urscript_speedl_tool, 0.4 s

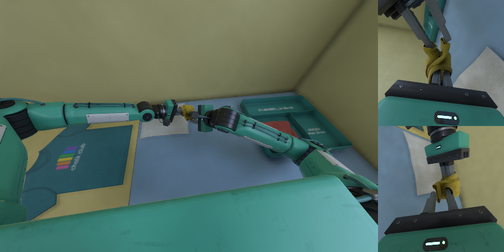R 17 456 408, -54 60 59, -1 -71 70, 26. L -16 475 466, 84 38 38, -34 93 -16, 4. Base. Head -8 52. Camera 587, 0 79 61, 100 0 0

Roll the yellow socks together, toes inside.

speedl(in_tool([0.000, -0.001, -0.102, -0.01, 0.00, -0.01]), a=5) # right
rq_move(155) # right
speedl(in_tool([0.000, 0.000, 0.000, 0.00, 0.00, 0.00]), a=5) # left
rq_move(254) # left
set_base([0.000, 0.000, 0.000])
set_head([0.00, 0.00])
